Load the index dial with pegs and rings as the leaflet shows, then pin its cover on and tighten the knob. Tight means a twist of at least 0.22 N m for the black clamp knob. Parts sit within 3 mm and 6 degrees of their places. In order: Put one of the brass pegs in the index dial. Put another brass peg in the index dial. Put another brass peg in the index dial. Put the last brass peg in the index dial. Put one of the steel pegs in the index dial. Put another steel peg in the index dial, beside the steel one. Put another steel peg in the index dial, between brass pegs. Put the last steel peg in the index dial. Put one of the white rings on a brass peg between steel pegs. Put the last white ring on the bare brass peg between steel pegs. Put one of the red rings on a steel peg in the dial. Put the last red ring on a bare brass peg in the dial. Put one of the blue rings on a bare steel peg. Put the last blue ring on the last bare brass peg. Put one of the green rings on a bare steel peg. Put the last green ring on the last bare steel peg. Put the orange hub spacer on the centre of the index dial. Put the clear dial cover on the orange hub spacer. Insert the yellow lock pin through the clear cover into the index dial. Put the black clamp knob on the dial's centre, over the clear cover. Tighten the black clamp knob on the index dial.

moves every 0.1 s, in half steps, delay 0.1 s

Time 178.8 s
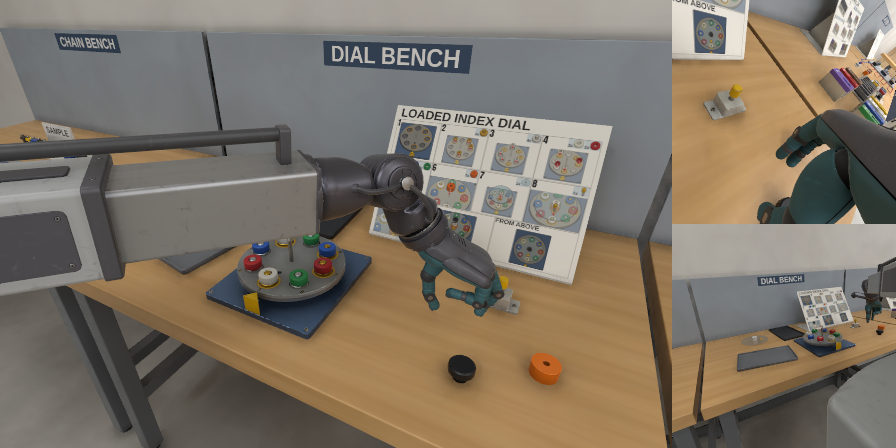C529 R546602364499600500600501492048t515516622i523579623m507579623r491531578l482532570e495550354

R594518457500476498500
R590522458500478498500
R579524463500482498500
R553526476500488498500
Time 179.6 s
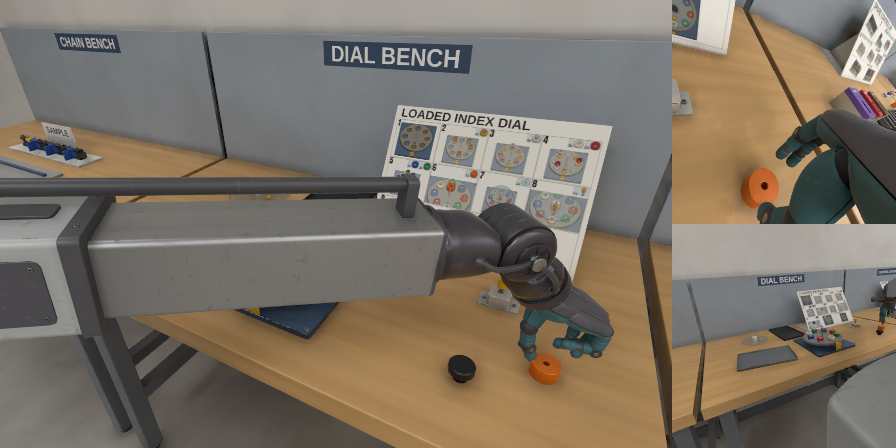C529 R574611350500600500599500516048t515516622i523579623m507579623r491531578l482532570e523558338

hold
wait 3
R498498504
hold
hold
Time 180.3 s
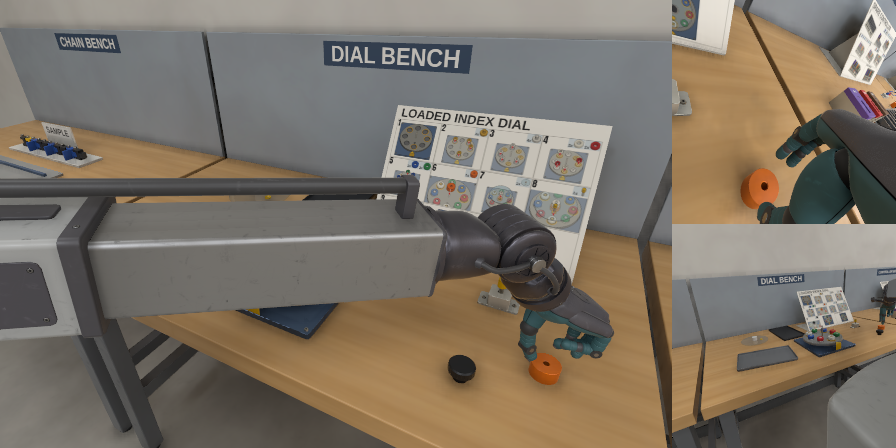C529 R574611351500600500599500516048t515516622i523579623m507579623r491531578l482532570e522558338

R500502502
R500510502
R500518504
R498526504
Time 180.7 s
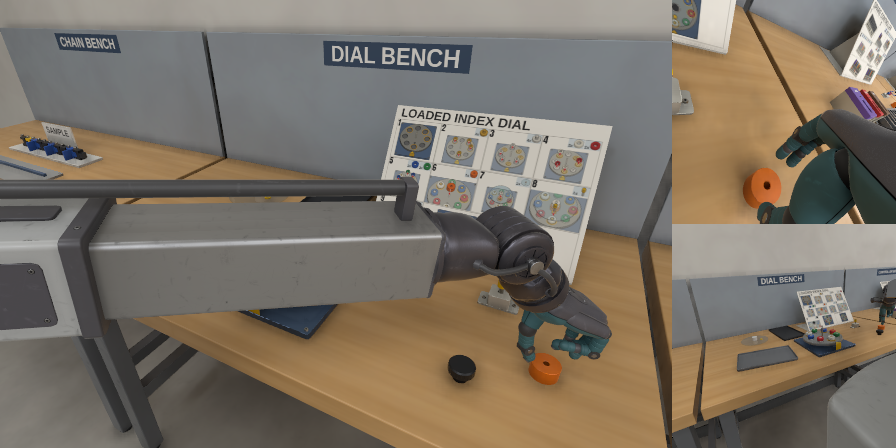C529 R574612351500600500599500516048t515516622i523579623m507579623r491531578l482532570e522559338

R498530502
R500528500
R500520500
R500510502
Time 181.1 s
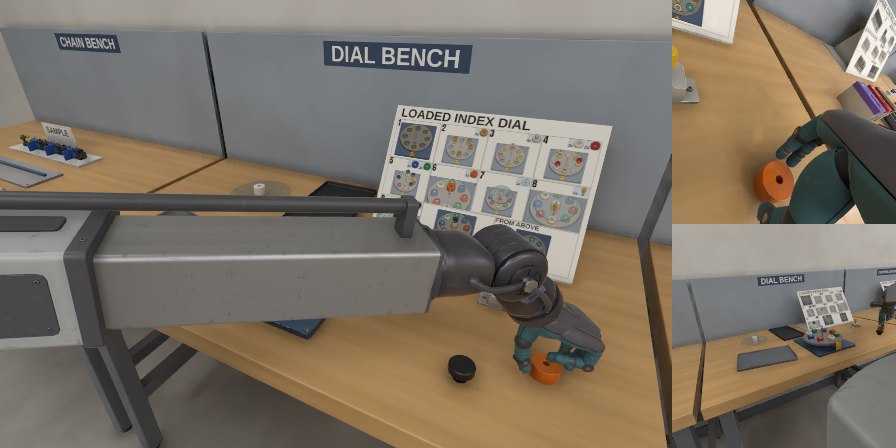C529 R574618351500600500599500516048t515516622i523579623m507579623r491531578l482532570e522564338

R500504502
hold
Rt500504500i500497500m500496500
Rt500505500i500495500m500495500
Rm500495500
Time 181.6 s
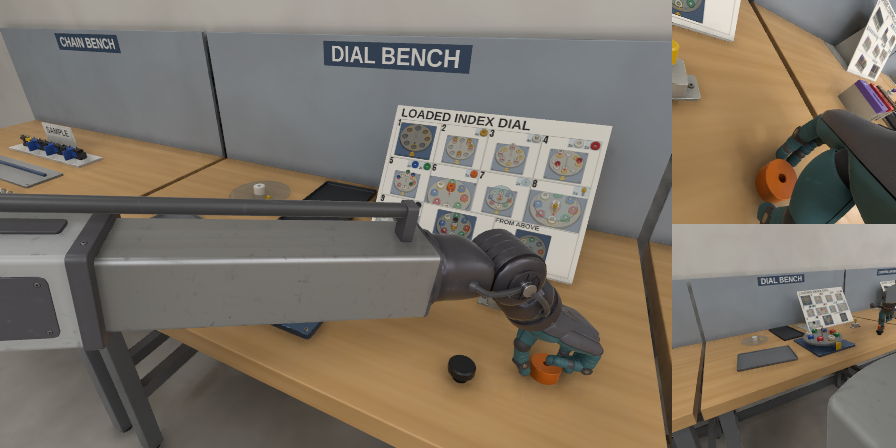C529 R573619351500600500599500516047t515517622i523579623m507579623r491531578l482532570e522566338

Rt500503500i500495500m500495500
Rt500503500i500495500m500495500
hold
Ri500499500m500499500
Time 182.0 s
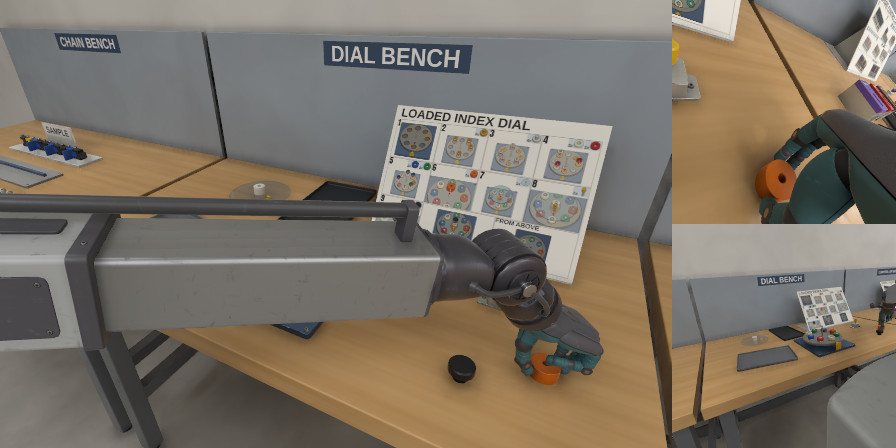C529 R573619351500600500599500516036t515521622i523572623m507572623r491531578l482532570e522566338

Rt500507499i500498500m500497499r500499497l501500498
Rt501512497i500496499m500495498r500499496l502499496
Rr500499496
R500490502t501513497i499493499m499492498r500499496l502499496
R500470502i499492499r500499496l501499496
R500458502r500499496l501499496
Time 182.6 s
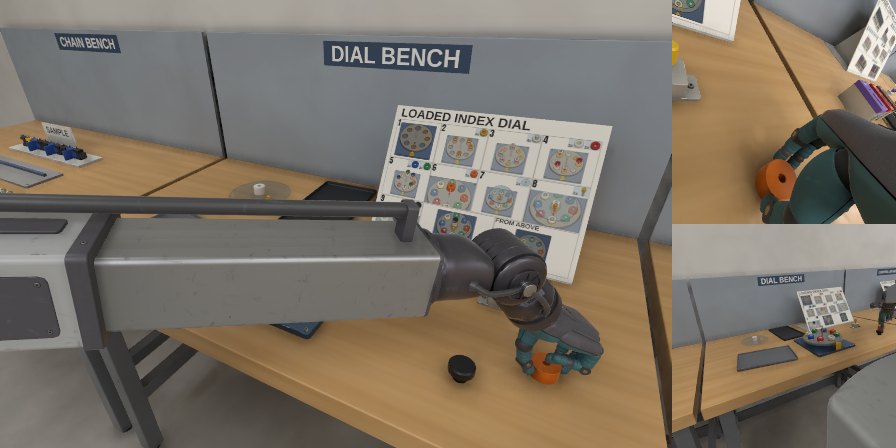C529 R573619351500600500599500516034t515523622i524572623m507572623r492530575l483531566e522565338

R500458502r500499496l501500496
R500470502r500499496l501500497
Rr500499496l501500497
Rr500499496l500500498
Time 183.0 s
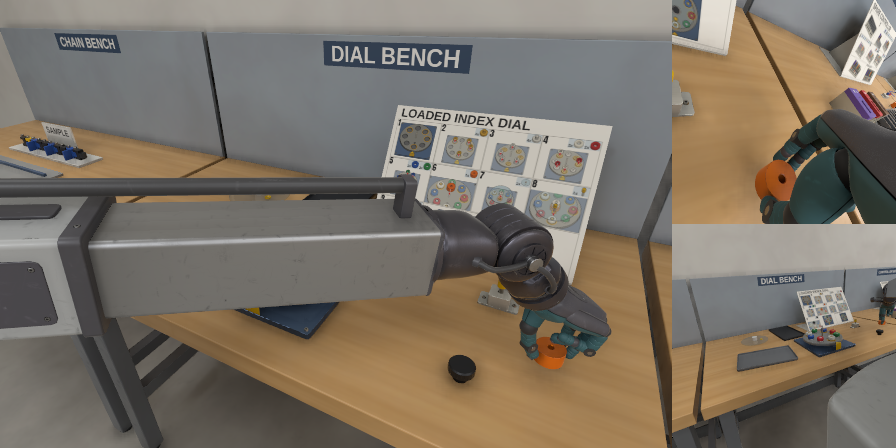C529 R573611351500600500599500516034t515522622i524571623m506571623r492529570l484530561e522558338

hold
Rr500500497l500501499
R491492507500498500500
R476482515500496500500
R454474531500492500500r500501497
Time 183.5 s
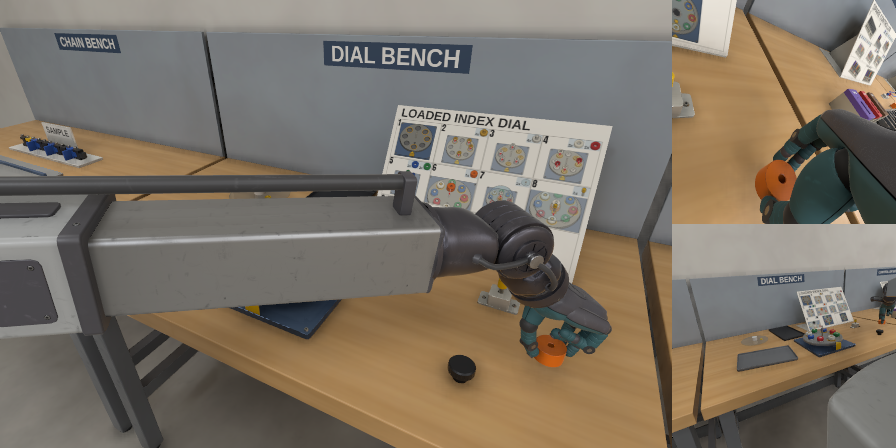C529 R573609351500600500599500516034t515522622i524571623m506571623r492528566l483531557e522557338

R430474548500488500500
R415476556500486500500
R408476557500486502500
R408476559500486502500
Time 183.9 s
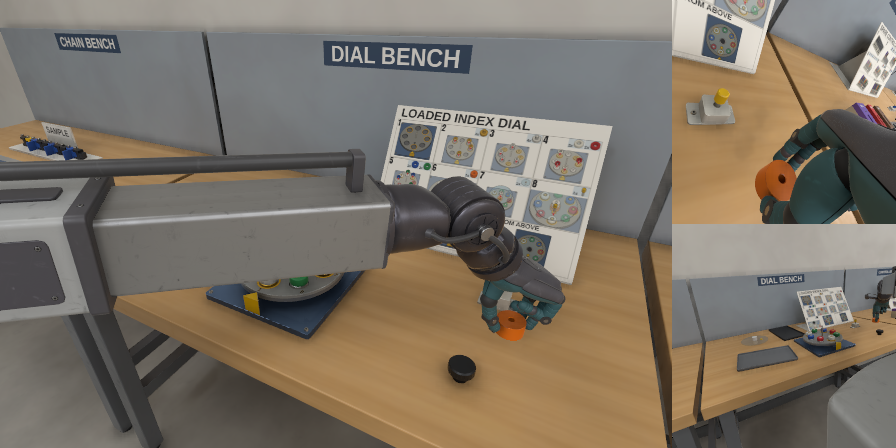C529 R559604360501600500597499524034t515522622i524571623m506571623r492529564l483531557e509553344

R408478561500486502500
R408478561500484500500
R408480561500484500500
R408480561500486502500
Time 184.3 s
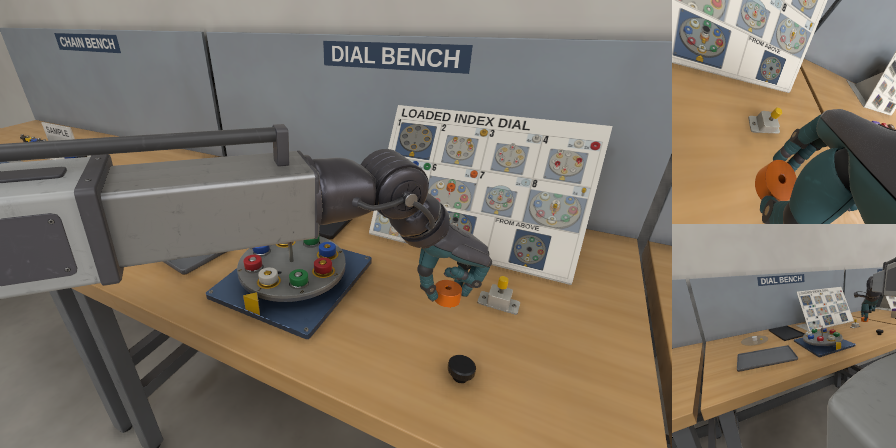C529 R539599373501600500594499534034t515522622i524571623m506571623r492529564l483531557e490548352

R408480561502486502500
R408480559502486502500
R408480559500484502500
R408482561500484502500
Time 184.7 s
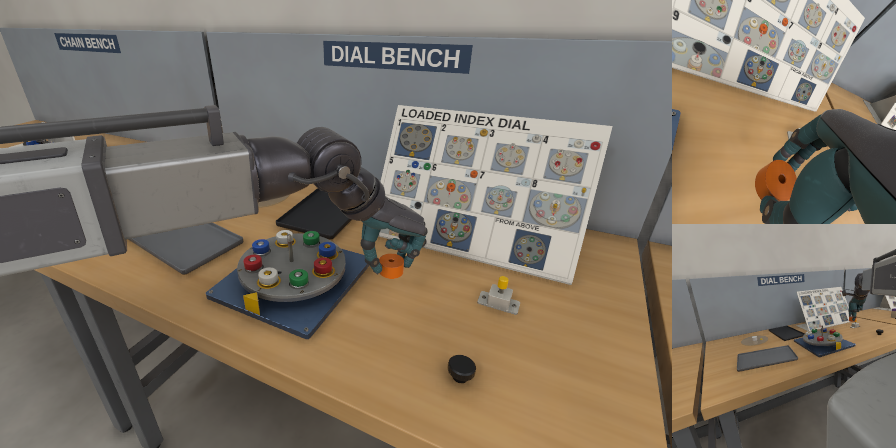C529 R521595384501600500590499543034t515522622i524571623m506571623r492529564l483531557e473544359

R408484561500486502500
R406484561500486502500
R406484561502484502500
R410486560502484502500
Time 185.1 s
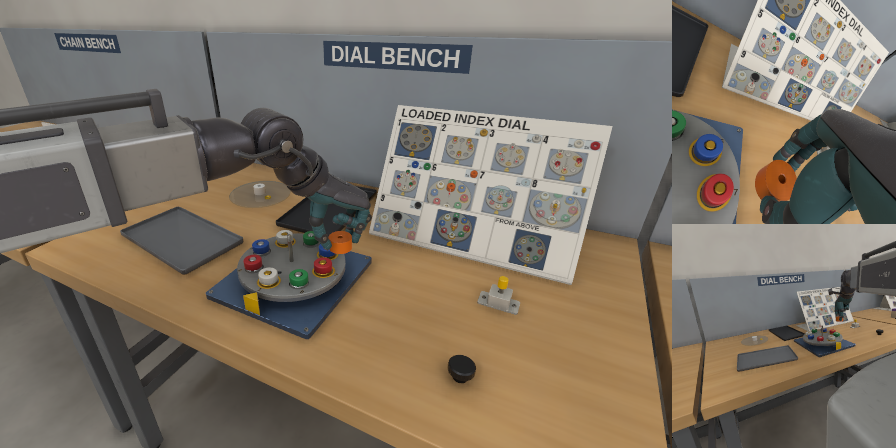C529 R498591398501600499584500554034t515522622i524571623m506571623r492529564l483531557e456541367

R414490558500486502500
R430498548500488502500
R456512531
R480516516502496502500
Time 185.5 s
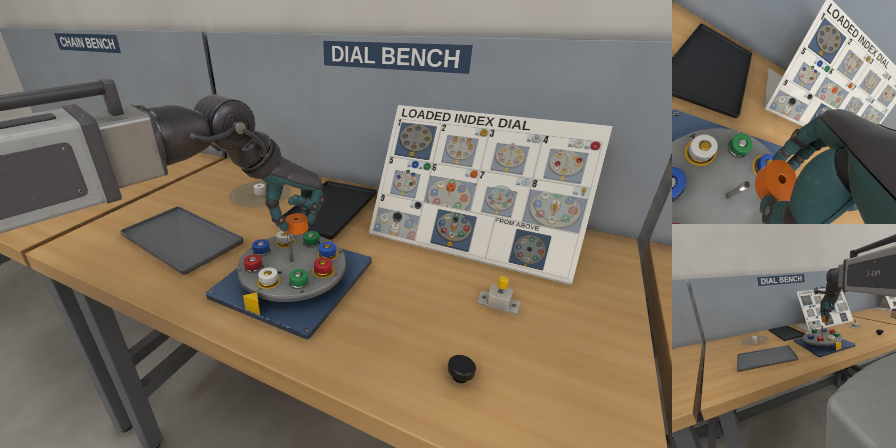C529 R481589409500600499579500561034t515522622i524571623m506571623r492529564l483531557e442539374

R493510507
R500502502500500500500
hold
hold
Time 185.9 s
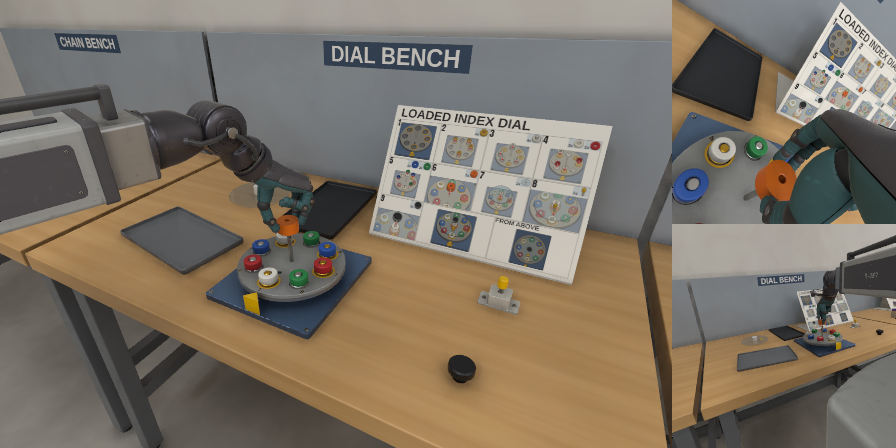C529 R477591412500600500577500563034t515522622i524571623m506571623r492529564l483531557e439541375

R502502498
R502506498
R502512500
R502516500
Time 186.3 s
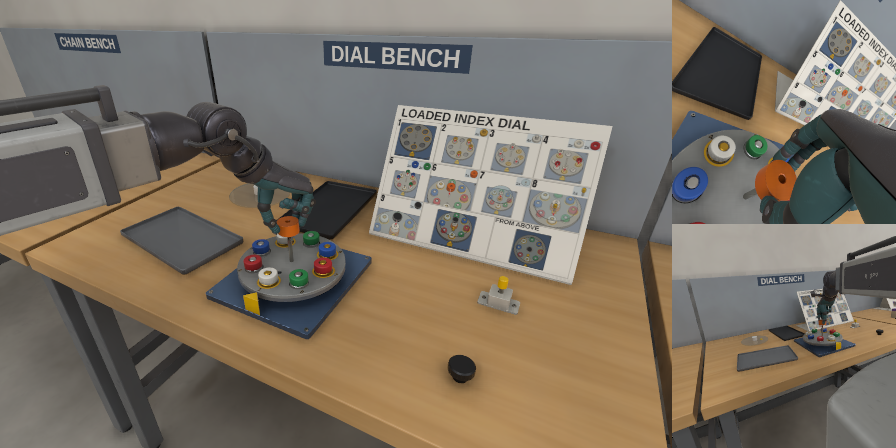C529 R477592411500600500577500563034t515522622i524571623m506571623r492529564l483531557e439542375

R500520500
R500526500t500513497i499493499m501493498
R500536500
R502542500
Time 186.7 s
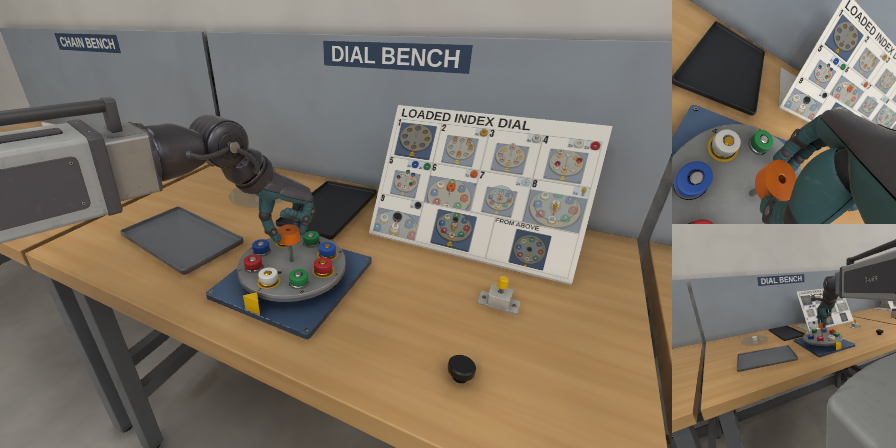C529 R477597411500600500577500563034t515522622i524571623m506571623r492529564l483531557e439545375

R502544500
R500540500
R500532500
R500522500
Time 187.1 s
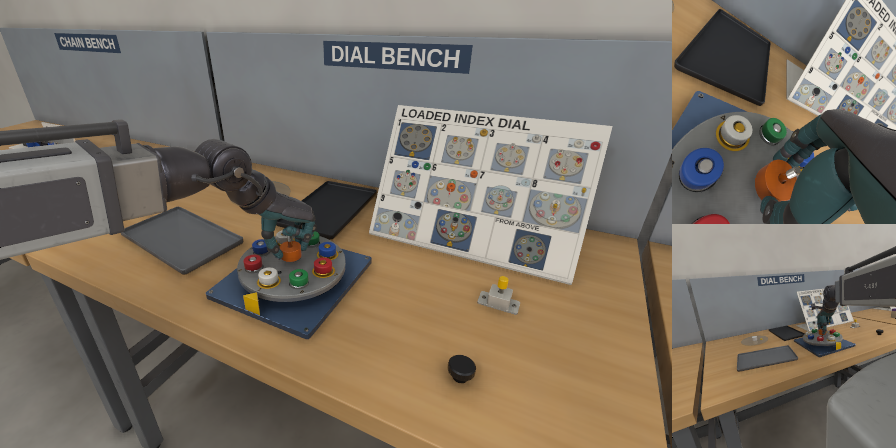C529 R477606411500600500577500563034t515522622i524571623m507571623r492529564l483531557e440552375

R500512500t500512497m500494498
hold
hold
Rt501509498i499495499m500495499
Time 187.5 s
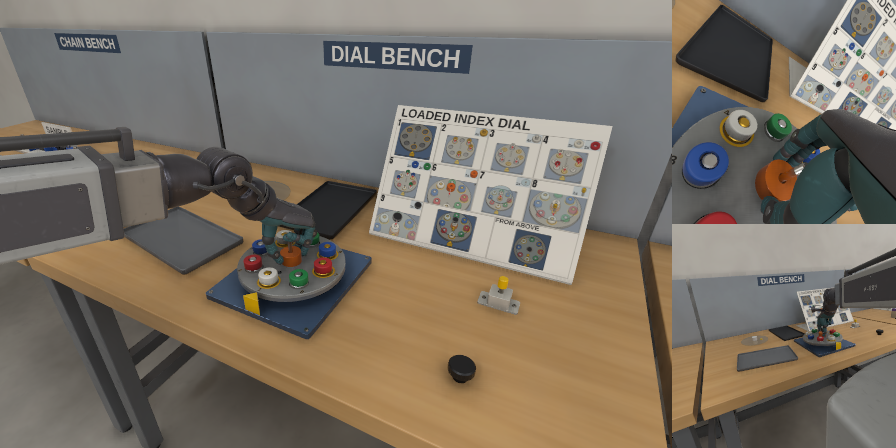C529 R477608411500600500577500563034t514522622i524571623m507572623r492529564l483531557e440555375

R502498500t500503500i500498500m500498500r500500499l501500500
Rt500499500i500501500m500501500r500500501l501500500
Rr499500500l500500501
Rt500499500i500501500r500500499l500500501
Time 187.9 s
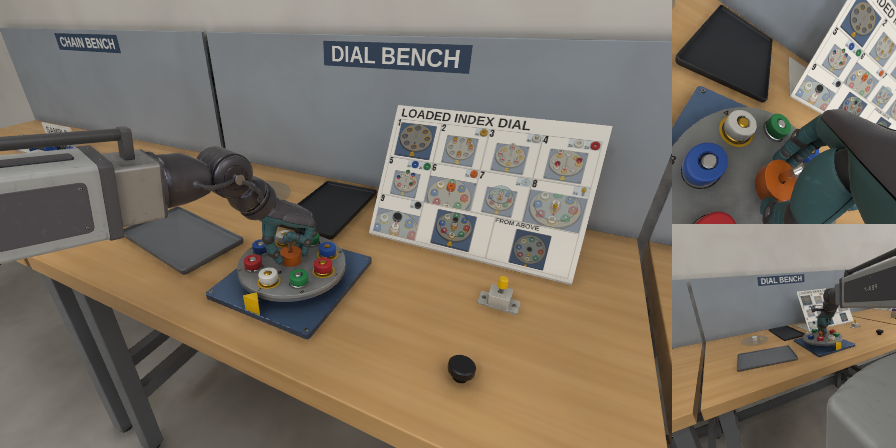C529 R477608411500600500577500563037t514521622i524572623m507573623r492529565l483531557e440555375

Rt500499500i500501500m500501500r500500499
Rt500497500i500503500m500503500
Rt500495500i500506500m500506500r500500503l500500503
Rt500497500i500505500r499501507l500500505
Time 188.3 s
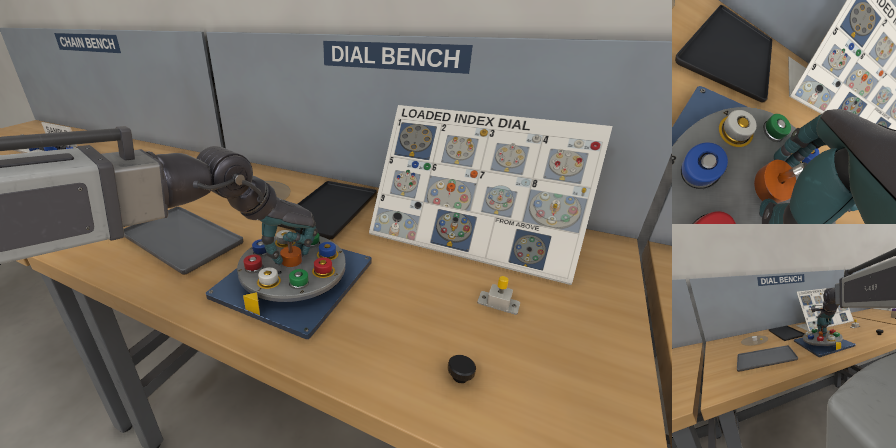C529 R477608411500600500577500563039t514520622i524574623m507574623r492529565l483531557e440555375

R502502500m499502500r499501505l500501510
Rt501500500l500500505
R502500500r500501503
Rr500501503l500501502
Rr500501503
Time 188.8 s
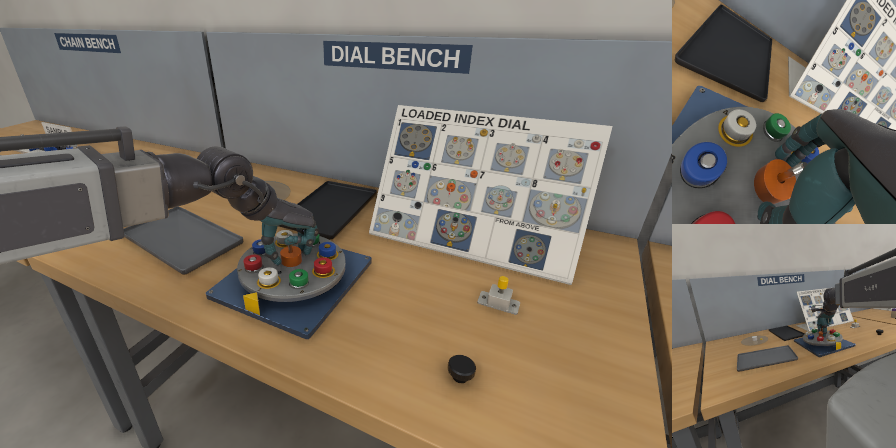C529 R477608411500600500577500563047t515517622i524579623m506579623r492530572l482531564e440555375

R500488502r500501503l500501502
R500466502r500501503l500501502
R496458520500496500500t500503500i500497500m500497500l500500505
R486464551500490500500i500498500m500497499r500500501l500500504
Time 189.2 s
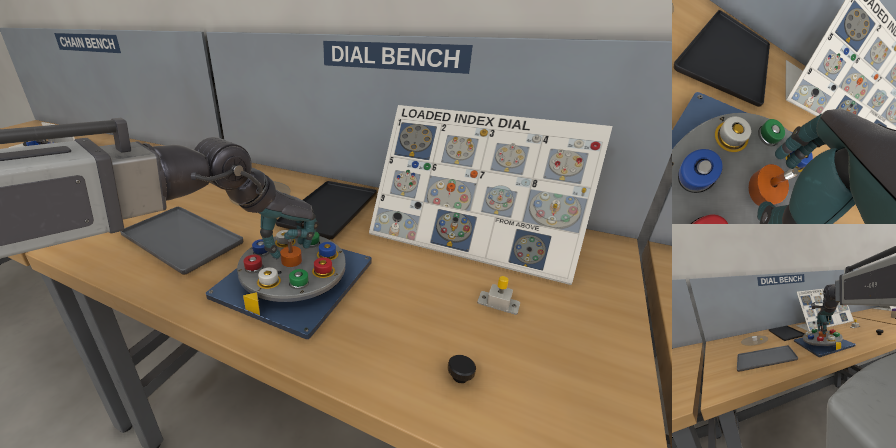C529 R477603412500600500577500563047t515517622i524579623m506578623r492531577l482532567e440552375

R476476580500486500500t501510498i499494499m500494498r500499498l501500500
R470488597500482500500t500501500i500499500m500499500r499500500l500500501
R469496603500480500500t500504499i500496500m500497500r500500499l500500501
R469500605502480502500t499496501i500501500m500502501r500500501
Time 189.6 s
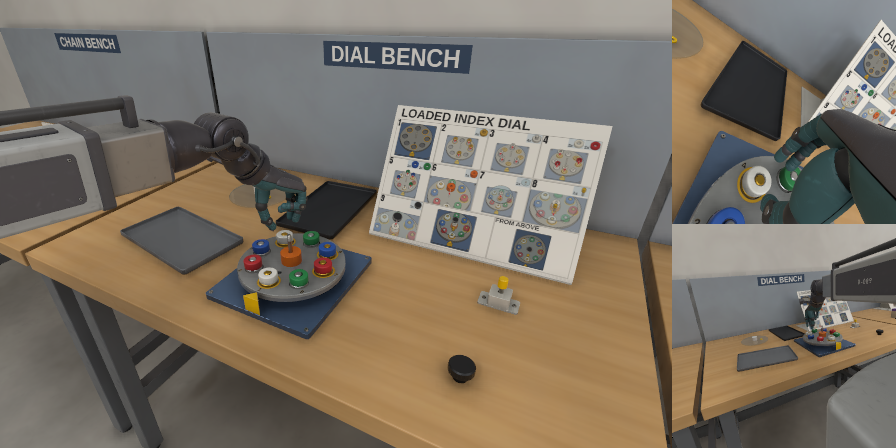C529 R471598429501600499569500572037t516522621i524575623m506574622r491531577l482532569e438547387

R467504605502480502500i500501500
R467506603502480500500l500501501
R467508603502480500500t500499500
R469508603502480500500
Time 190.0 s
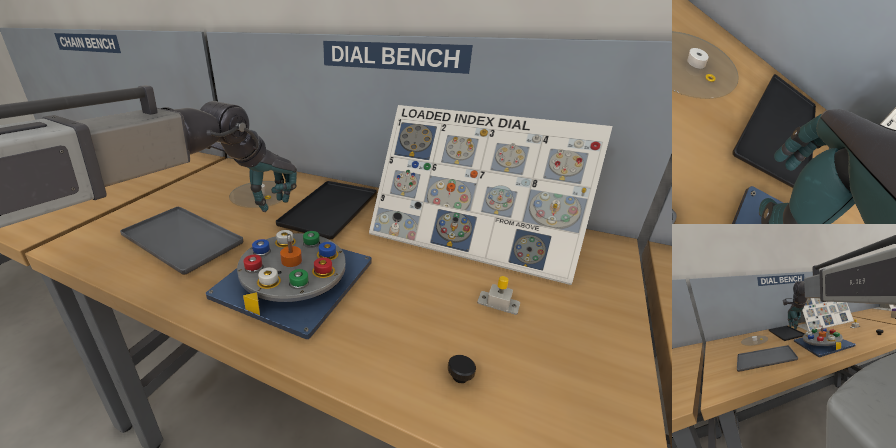C529 R464599452500600499558500581040t515520622i524575623m506575623r491531578l482532570e437548405

R469510603500480500500
R467512603500482500500
R467514603502482500500
R469514603502480500500
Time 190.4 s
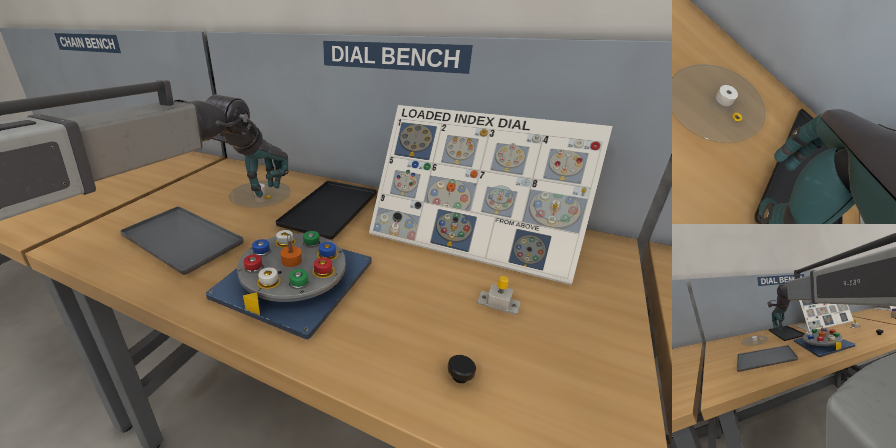C529 R457601474501600499546501589041t515520622i524575623m506575623r491531578l482532570e435549425

R469516603502480500500
R469518603502480502500
R472518599502482502500
R472520595502482500500
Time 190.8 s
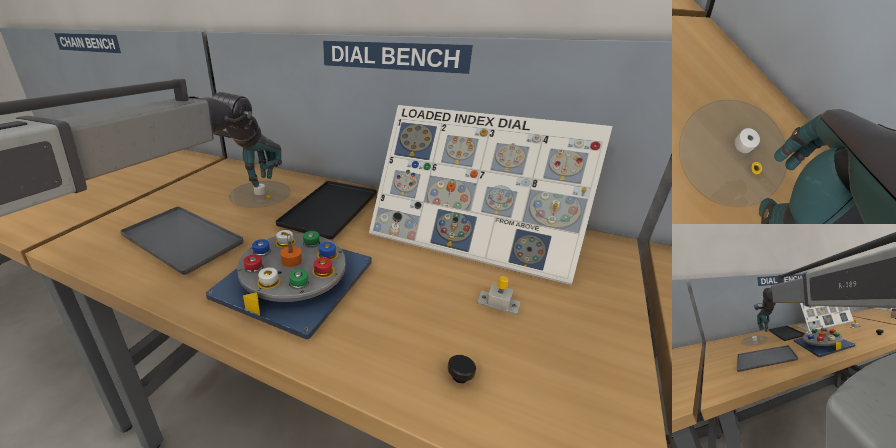C529 R450604497500600499532501595041t515520622i524575623m506575623r491531578l482532570e434552445

R477524576502484500500
R486528547502490500500
R496522520
R499512506
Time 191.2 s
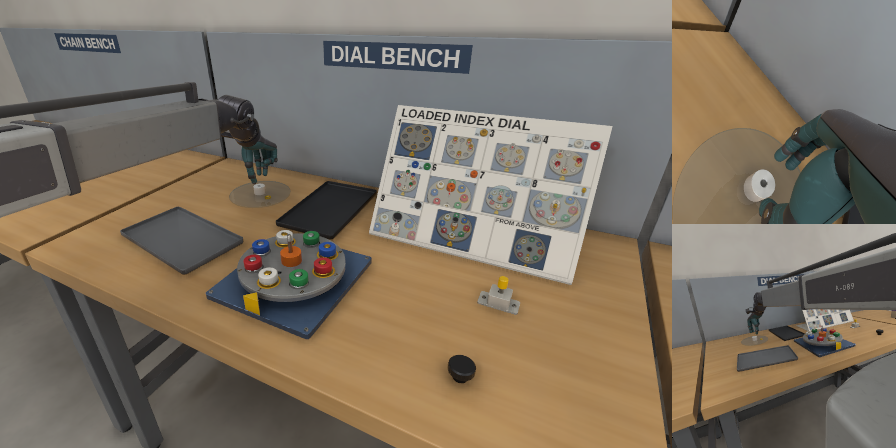C529 R445609511500600499523501597041t515520622i524575623m506575623r491531578l482532570e433557460

hold
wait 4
R502498498
hold
hold
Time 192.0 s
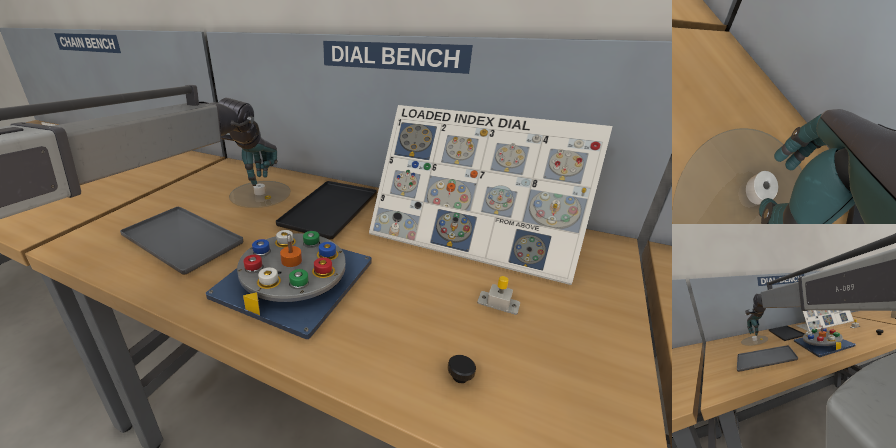C529 R445610511500600500523500597041t515520622i524575623m506575623r491531578l482532570e432558461

hold
R502508500
R500518500
R500526500
R500528500
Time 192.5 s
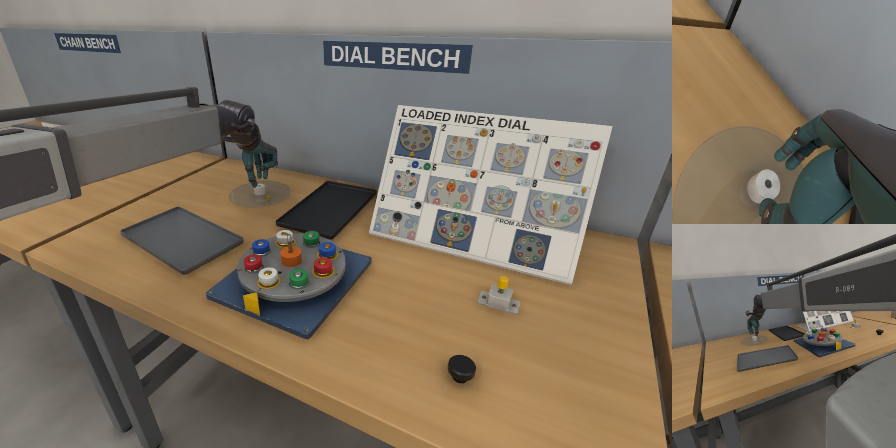C529 R445612511500600500523500597041t515520622i524575623m506575623r491531578l482532570e432560461

R502526500
R502520498
R502510498
hold
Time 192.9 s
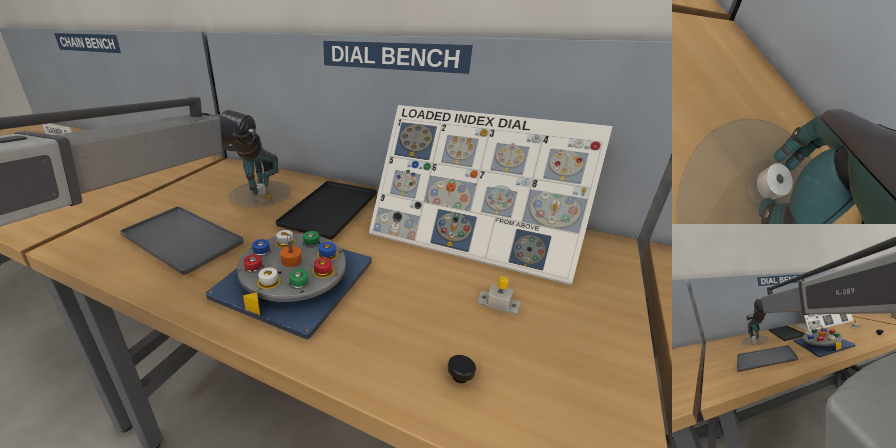C529 R445617511500600500523500597041t515520622i524575623m506575623r491531578l482532570e432565461

R500500500t500502500i500498500m500498500
Rt500505500i500495500m500495500
Rt500505500m500495500
Rt500505500i500495500m500495500
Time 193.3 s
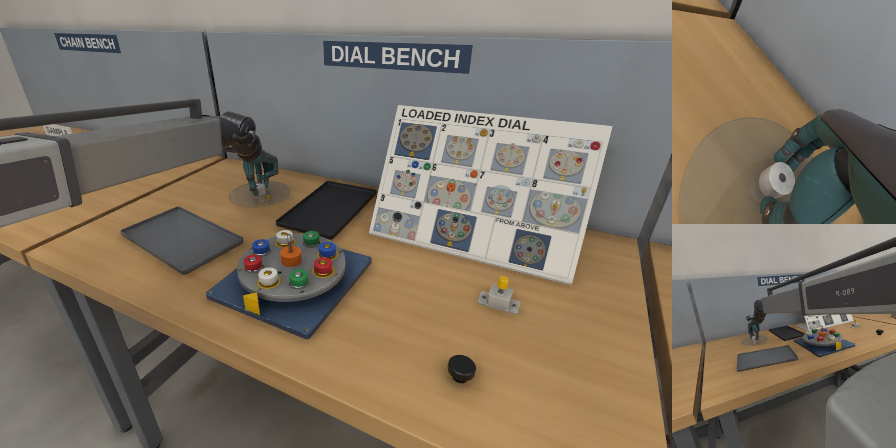C529 R445618511500600500523500597037t515522622i524573623m506573623r491531578l482532570e432565461

Rt500504500i500495500m500495500
Rt500504500
Rt500504499i500498500m500498499r500500499l501500500
Rt501510497i499496499m500495498r500499496l501499497
R502496498t501513496i499494499m500494498l502499496
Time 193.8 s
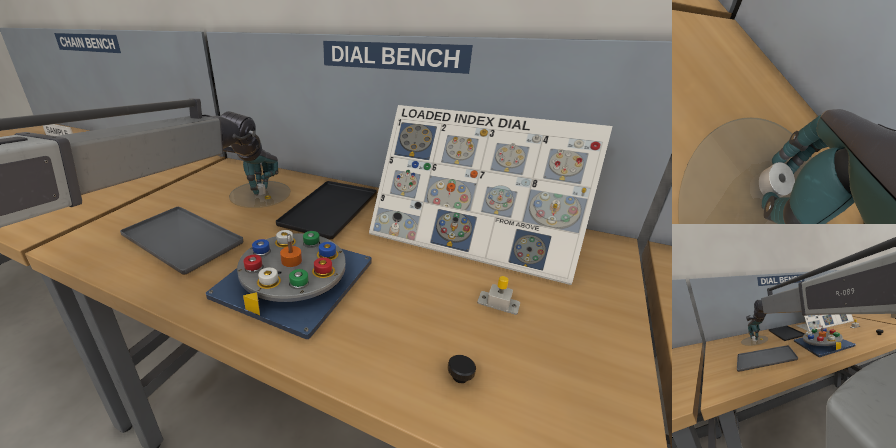C529 R445618511500600500523500597027t515526622i524568623m506568623r491531578l482532570e432565461

R502480500t501511497r500499496
R502462500t501513497i499492499m500492498r500499496l502500496
R500458498r500499496l501499496
R500462498t501512497i499493499m500493498r500499496l501499496
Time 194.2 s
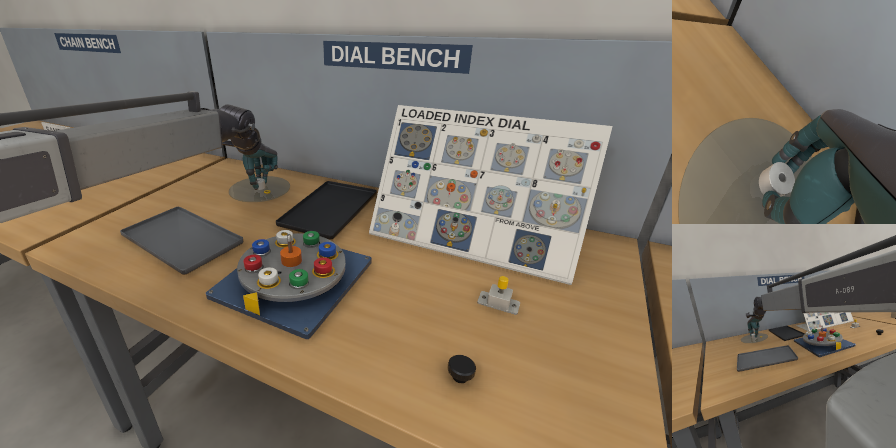C529 R445613511500600500523500597025t515527622i524568623m506567623r492530574l483531565e432561461

R502476500t501510497i499495499m500495498r500499496l501499496
R502490500t500508498i500496499m500496499r500499496l501500497
Rt500506498i500497499m500497499r500499496
Rt500505498i500498499r500500497l500501500
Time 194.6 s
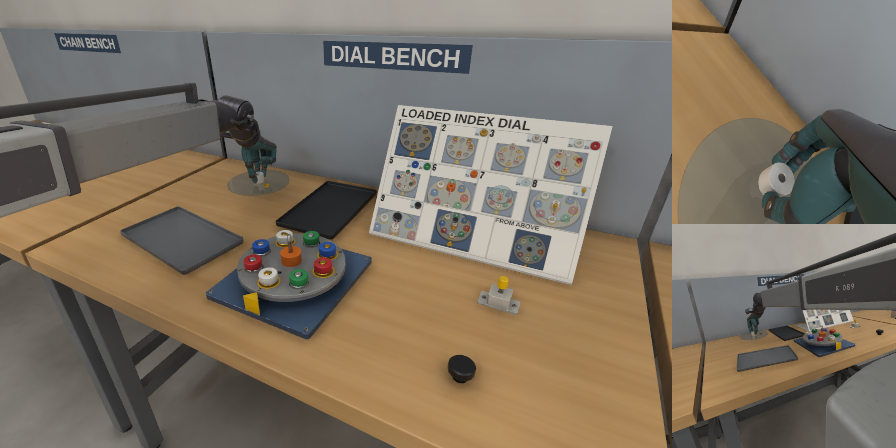C529 R445609511500600500523500597026t515527622i524568623m507568623r492529569l484530560e432557461

R502498496t500505499r500501498l500501502
R506488483500504500500t501508498i499496500m499496499
R512476465500512500500t501512497i499494499m499494498r500501498l500500501
R520470438500520500500t501514496i499493499m499493498r500500496l500500499
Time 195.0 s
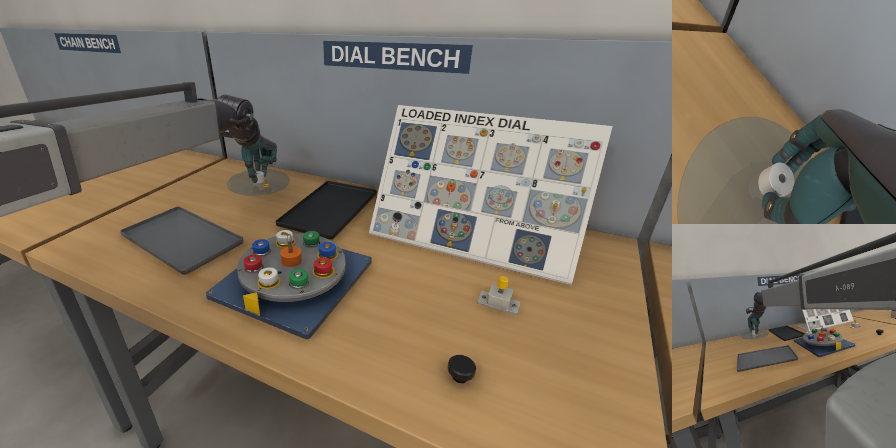C529 R446607509500600500525500597026t515526622i524568623m506568623r492529568l483531560e432556459

R528468415500528500500l501500498
R532468405500530500500t501512497i499494499m500494498r500500496l501500498
R532470403500532500500t501511497
R532472401498532500500t501510498i499495499
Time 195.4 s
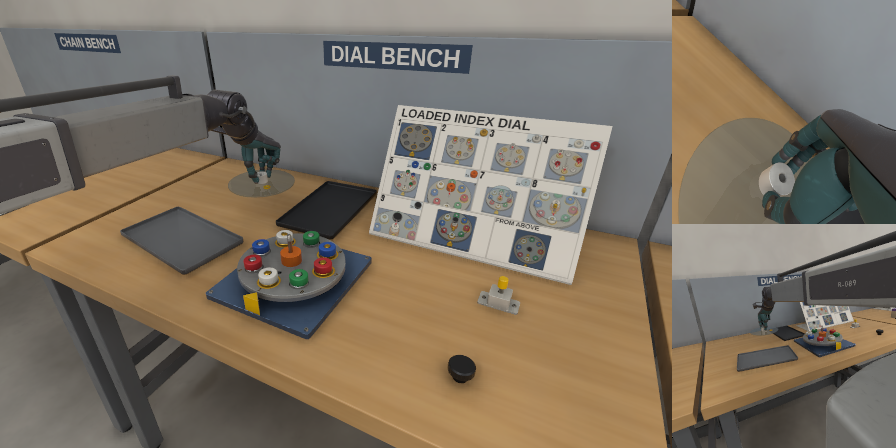C529 R452601491500600500545500589025t515527622i524568623m506567623r492529565l483531558e432551444

R532472401498532500500t501509498m500495498
R532472401498534500500t501508498
R534474401498534500500i500496499m500496499r499500499l500500502
R534476401498532500500t500508498r499500500
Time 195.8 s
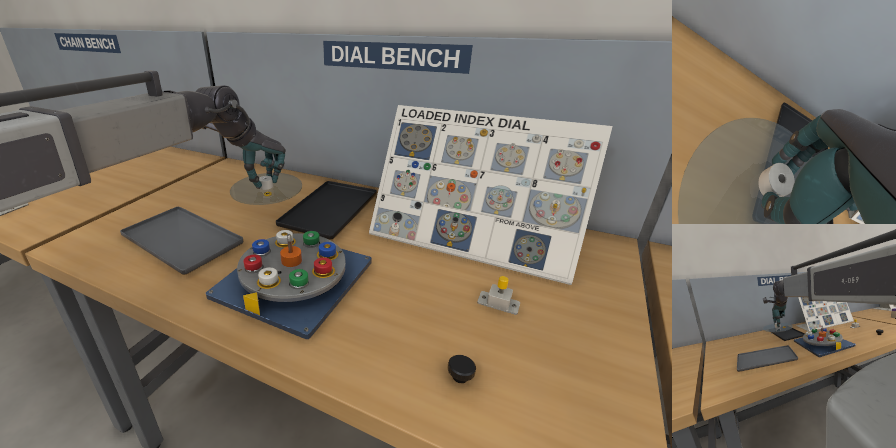C529 R458595469500600500566500575026t515526622i524567623m506567623r492529565l483531557e431545426

R534476399498532500500l501500503
R532476399498532500500t500509498l501500502
R532476399498534500500
R534478401498534500500
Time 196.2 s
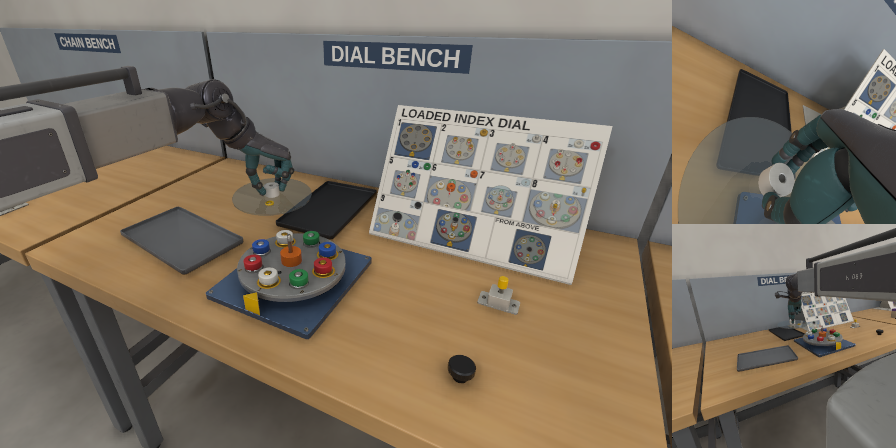C529 R465590447500600500582500558026t515526622i524567623m506567623r492529566l483531559e431541409

R534480401498534500500
R534482399498534500500
R532486401498532500500
R531494407498530500500
